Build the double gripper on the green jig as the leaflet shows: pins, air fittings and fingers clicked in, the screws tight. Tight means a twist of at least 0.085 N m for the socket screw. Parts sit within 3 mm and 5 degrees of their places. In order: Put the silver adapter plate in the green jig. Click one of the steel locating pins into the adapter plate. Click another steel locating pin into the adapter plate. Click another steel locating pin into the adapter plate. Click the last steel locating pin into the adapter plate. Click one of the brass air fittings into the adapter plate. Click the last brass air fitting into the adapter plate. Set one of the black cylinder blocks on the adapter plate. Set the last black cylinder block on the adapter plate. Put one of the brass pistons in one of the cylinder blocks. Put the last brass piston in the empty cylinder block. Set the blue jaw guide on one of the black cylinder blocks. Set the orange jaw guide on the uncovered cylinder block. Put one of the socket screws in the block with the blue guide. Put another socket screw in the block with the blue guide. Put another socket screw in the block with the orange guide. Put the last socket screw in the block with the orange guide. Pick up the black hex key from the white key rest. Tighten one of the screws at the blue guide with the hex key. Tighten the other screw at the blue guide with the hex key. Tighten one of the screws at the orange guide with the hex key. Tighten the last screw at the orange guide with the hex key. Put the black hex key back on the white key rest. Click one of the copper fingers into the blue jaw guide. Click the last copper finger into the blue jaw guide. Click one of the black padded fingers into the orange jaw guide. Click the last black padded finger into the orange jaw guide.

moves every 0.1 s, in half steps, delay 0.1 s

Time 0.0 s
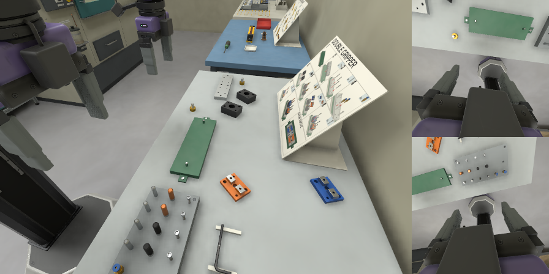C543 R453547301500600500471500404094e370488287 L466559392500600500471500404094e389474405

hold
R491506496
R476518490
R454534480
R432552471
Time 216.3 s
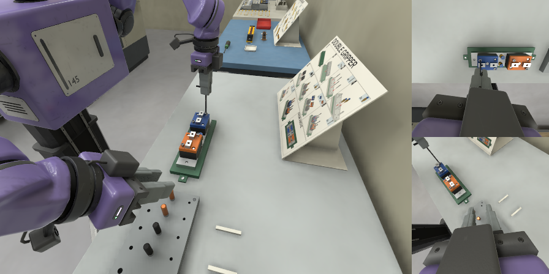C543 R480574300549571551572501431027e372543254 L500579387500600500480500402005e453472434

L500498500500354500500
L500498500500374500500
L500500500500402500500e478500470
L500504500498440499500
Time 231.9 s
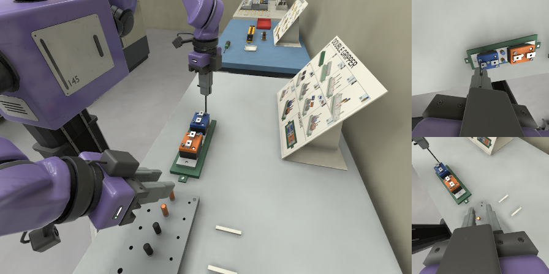C543 R480574300549571551572501431027e372542254 L500579387501600500458501409005e456473437

L502500501500350500500e450488432
L502498501498352499500
L499498502498374499500
L499500502500402500500
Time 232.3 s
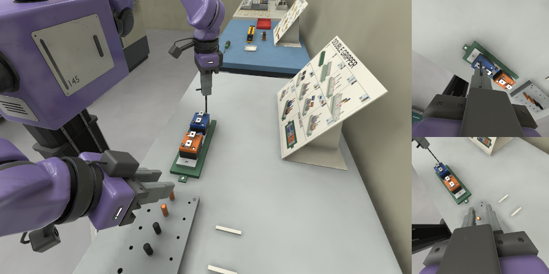C543 R480574300549571551572501431027e372543254 L500579387501600501534500406005e449472428

L499504502500442500500
L500506500500472500500
L500508500
L500508500
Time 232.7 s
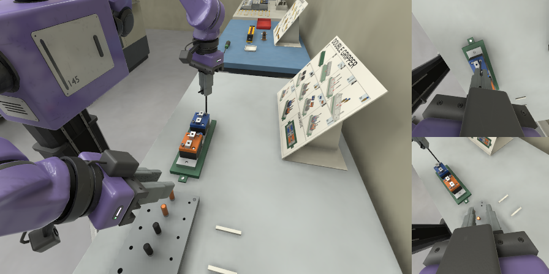C543 R480574300549571551572501431027e372543254 L500580387501600501572500430005e445472422

L500508500e509502504
L500508500e512502509
L500508500e514502512
Le513502512
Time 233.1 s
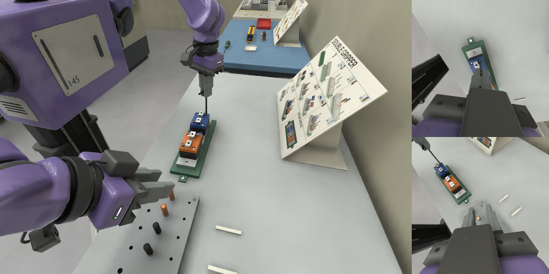C543 R480574300549571551572501431027e372543254 L500581387500600501572500431005e447472423

L499504502
hold
hold
hold
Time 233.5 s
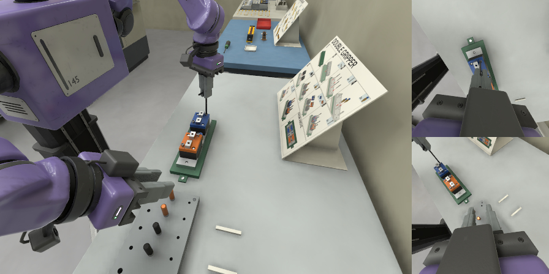C543 R480574300549571551572501431027e372543254 L500582387501600500572500431005e448472424

L500504500502524501500
L499504502502554501500
L499504502500594500500
L499504502499624502500
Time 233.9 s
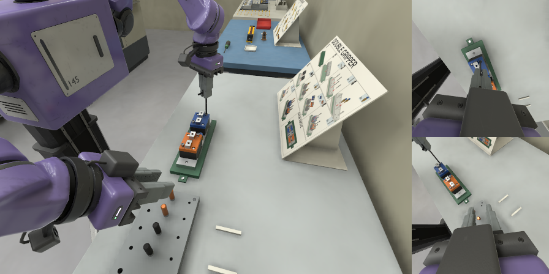C543 R480574300549571551572501431027e372543254 L500582387501600501563500423005e449472425

L499504502499642502500e555514572
L499504502501650503500
L500504500502652501500
L500504500502652501500e563534575
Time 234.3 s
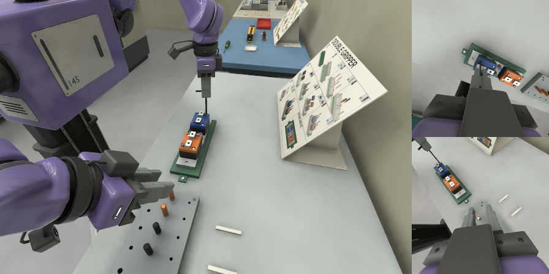C543 R480574300549571551572501431027e372543254 L500582387501600500492500400005e456473436

L500504500499652502500
L499506502499652502500
L499506502499654502500
L499506502500654500500
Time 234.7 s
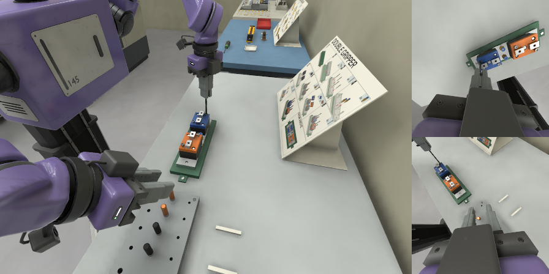C543 R480574300549571551572501431027e372543254 L500582387501600500418501443005e466479448

L499506502500654500500e551558557
L500506500500652500500
L500506500500652500500
L500506500499652502500e539564542
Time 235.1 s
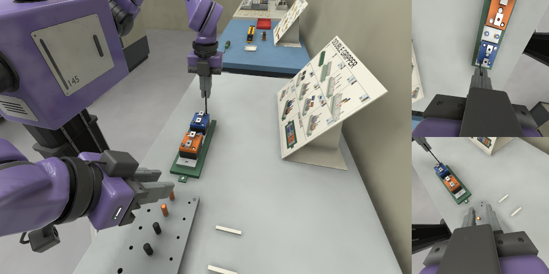C543 R480574300549571551572501431027e372543254 L500582387501600500404501529005e474488457

L499506502499652502500
L500506500499652502500
L499506502499652502500e531564530
L499506502499654502500
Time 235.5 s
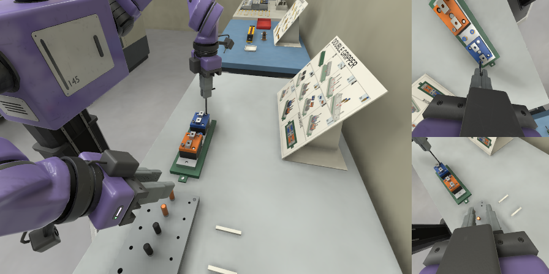C543 R480574300549571551572501431027e372543254 L500582387500600500462500593005e480498463

L499506502499652502500
L499506502499652502500
L500506500500652500500e519556516
L500506500500650500500
